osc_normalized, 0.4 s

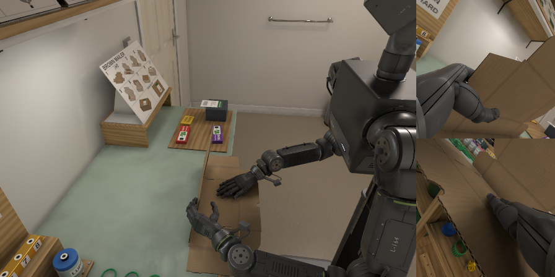R 394 -64 813, 29 16 -94, 81 48 33, 25, tips 47 87 62, 22 121 81, 4 129 85, -15 121 82, -34 105 70. L 496 127 980, 16 -98 -8, -96 -13 -24, 40, tips 13 -13 104, 17 -66 105, 3 -66 105, -11 -65 102, -23 -68 91. Base. Camera 405 684 1599, 11 -82 -56, -99 -13 -1

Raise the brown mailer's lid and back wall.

[0.002, 0.002, -0.001, 0.000, 0.000, 0.000, 0.76, 0.000, 0.000, 0.000, 0.000, 0.000, 0.000, 0.000, 0.000, 0.000, -0.001, 0.005, -0.006, 0.000, 0.000, 0.000, 0.361, -0.006, -0.003, -0.085, 0.422, 0.001, 0.02, 0.000, 0.000, 0.000, 0.000, 0.000, 0.000, 0.000, 0.000, 0.000, 0.000, 0.000, 0.000, 0.000, 0.000, 0.000, 0.000, 0.000, 0.000]
